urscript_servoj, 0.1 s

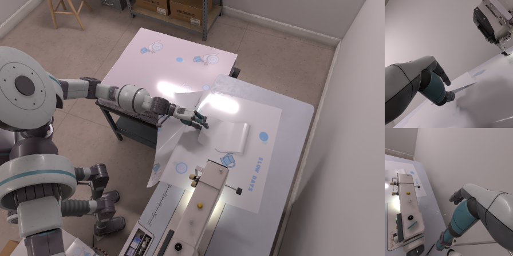R joints 15 77 70 111 89 -108 10, 442 -626 498, 1 0 -100, 100 0 1, 119, tips 21 -14 152, 30 130 154, 6 130 155. L joints 49 36 -39 110 14 -14 25, 750 23 43, 61 -46 -65, -51 40 -76, 10, tips 22 -36 153, 23 -80 154, 9 -54 93. Torso joints 386. Camera 486 -628 1303, 14 46 -88, 94 -34 -2
servoj([0.2643, 1.3524, 1.2263, 1.9448, 1.5532, -1.8867, 0.1771]) # right
rq_move(0) # right
set_thumb([0.021, -0.014, 0.152]) # right
set_index([0.030, 0.130, 0.154]) # right
set_middle([0.006, 0.130, 0.155]) # right
servoj([0.8572, 0.6266, -0.6811, 1.9167, 0.2395, -0.2405, 0.4377]) # left
rq_move(233) # left
set_thumb([0.022, -0.036, 0.153]) # left
set_index([0.023, -0.080, 0.154]) # left
set_middle([0.009, -0.054, 0.093]) # left
set_torso([0.386])

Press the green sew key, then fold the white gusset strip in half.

servoj([0.2651, 1.3522, 1.2277, 1.9465, 1.5538, -1.8883, 0.1783]) # right
servoj([0.8337, 0.6441, -0.6669, 1.9425, 0.2383, -0.2399, 0.4406]) # left
rq_move(229) # left
set_thumb([0.022, -0.034, 0.153]) # left
set_index([0.023, -0.082, 0.154]) # left
